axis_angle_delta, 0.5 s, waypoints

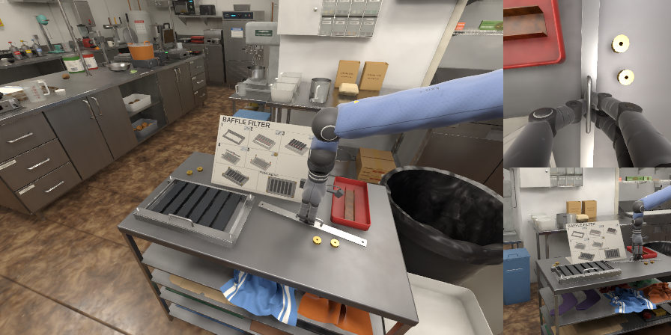R 640 -302 33, -1 0 -100, -79 62 1, 0, tips 0 -6 174, 15 4 176, -15 4 176. Head -9 35. Camera 143 -20 634, 80 -12 -58, -15 -99 0

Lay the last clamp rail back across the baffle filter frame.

position: 0.4 0.7 4.3; thumb: 0.0 1.6 -1.0; index: 0.0 -1.3 -0.7; middle: 0.0 -1.4 -0.7
